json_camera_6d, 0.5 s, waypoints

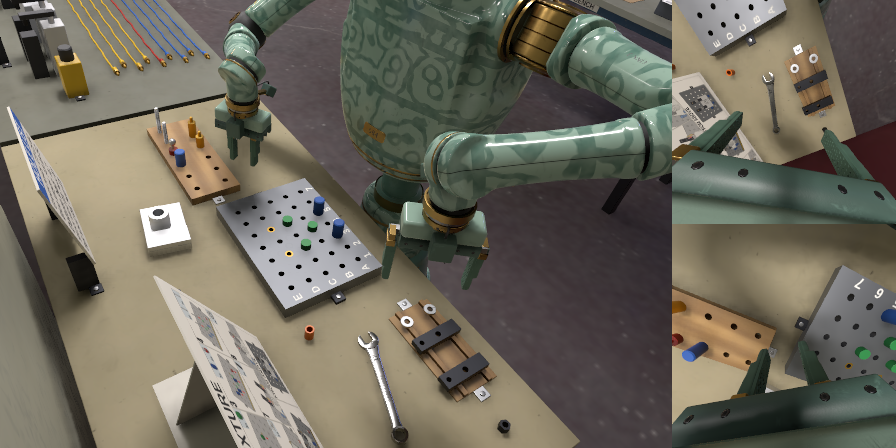R -207 -151 1150, -11 71 69, 93 32 -18, 40. L 136 76 771, -9 71 70, 99 13 -1, 110. Base. Camera 1681, 10 -71 -69
{"right": {"position": [-0.207, -0.151, 1.150], "rotation": [0.352, -0.624, 0.698, 0.930, 0.318, -0.184], "gripper": 0.040}, "left": {"position": [0.136, 0.076, 0.771], "rotation": [0.101, -0.688, 0.718, 0.991, 0.134, -0.011], "gripper": 0.110}, "base": [0.000, 0.000, 0.000]}

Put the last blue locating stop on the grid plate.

{"right": {"position": [-0.370, -0.189, 1.210], "rotation": [0.449, -0.586, 0.675, 0.887, 0.387, -0.253], "gripper": 0.040}, "left": {"position": [0.136, 0.076, 0.771], "rotation": [0.101, -0.688, 0.719, 0.991, 0.134, -0.011], "gripper": 0.110}, "base": [0.000, 0.000, 0.000]}
